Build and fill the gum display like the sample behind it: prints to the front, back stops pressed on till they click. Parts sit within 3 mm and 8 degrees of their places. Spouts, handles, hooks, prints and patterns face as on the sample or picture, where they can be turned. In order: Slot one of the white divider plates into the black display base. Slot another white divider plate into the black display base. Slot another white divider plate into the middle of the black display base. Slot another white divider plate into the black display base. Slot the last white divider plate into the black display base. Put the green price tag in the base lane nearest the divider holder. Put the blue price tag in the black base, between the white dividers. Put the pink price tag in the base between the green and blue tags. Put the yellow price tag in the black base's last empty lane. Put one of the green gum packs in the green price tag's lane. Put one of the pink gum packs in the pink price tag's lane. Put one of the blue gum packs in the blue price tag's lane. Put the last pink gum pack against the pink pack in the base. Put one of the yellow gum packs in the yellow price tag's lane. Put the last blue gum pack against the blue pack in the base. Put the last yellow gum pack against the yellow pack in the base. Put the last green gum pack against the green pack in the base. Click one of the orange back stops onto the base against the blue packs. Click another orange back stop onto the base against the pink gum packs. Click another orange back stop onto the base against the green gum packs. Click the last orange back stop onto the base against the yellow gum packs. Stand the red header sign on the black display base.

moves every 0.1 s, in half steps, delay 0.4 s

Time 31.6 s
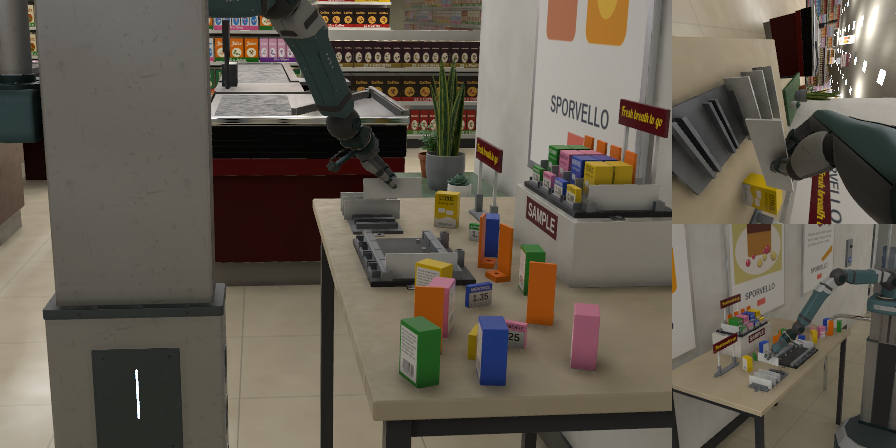C514 R535599755566575507494496600000t515540625i522554626m504555625e470491677

R411498551500484500500
R407500549500484500500
R406502548502484501500
R405504545502484501500
R403504541500484500500
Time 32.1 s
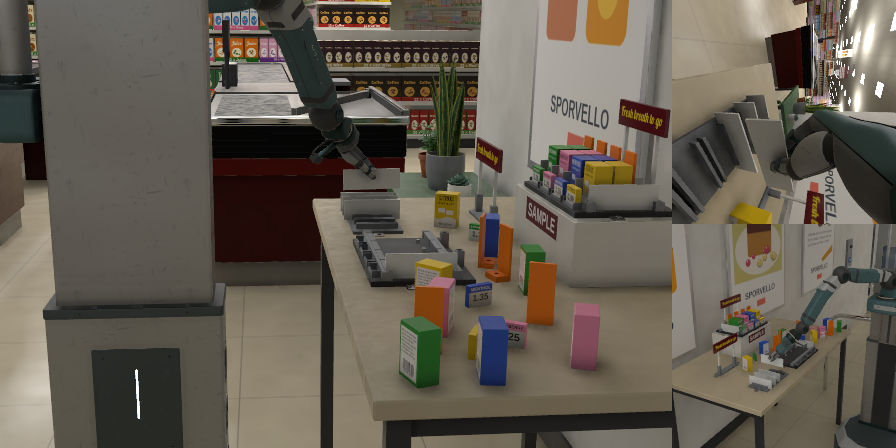C514 R516595768565575515481496598000t515540625i522554626m504555625e462487682

R405504538500484500500
R410502534500486500500
R428502524500488500500
R450500514500492500500
R473500508
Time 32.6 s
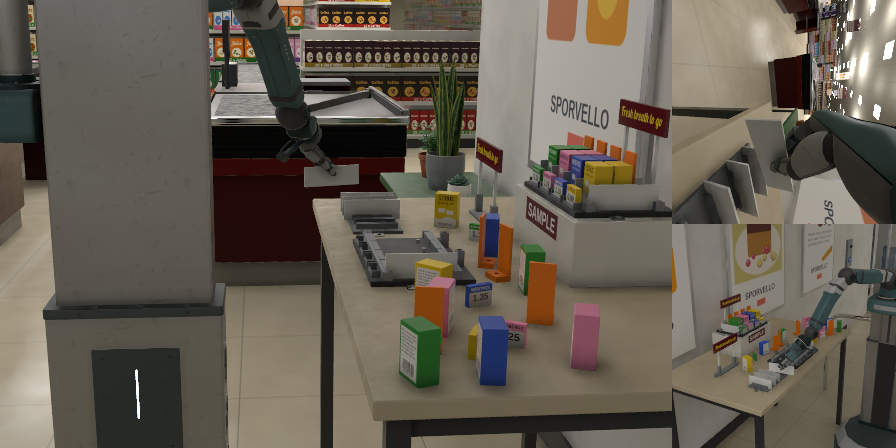C514 R491596779562575525467496594000t515540625i522554626m504555625e450487688

hold
hold
hold
R501500498 B498500501
Rt502509497i499493497m500496499 B491500502
